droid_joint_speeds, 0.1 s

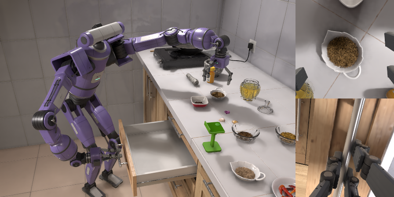R joints 56 69 -101 93 -118 -65 -104, 422 -177 685, 60 80 -5, 3 4 100, 12. L joints 132 64 -103 43 -68 93 -80, 745 369 1068, 0 2 -100, -100 -9 0, 128. Torso joints 387. Camera 1377 -1047 1751, -56 68 -47, 77 64 0

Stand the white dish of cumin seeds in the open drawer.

[0.00, 0.00, 0.00, -0.02, 0.00, -0.01, 0.02, 1.00, -0.14, -0.15, 0.00, -0.24, 0.02, -0.06, 0.12, 0.00, 0.000]
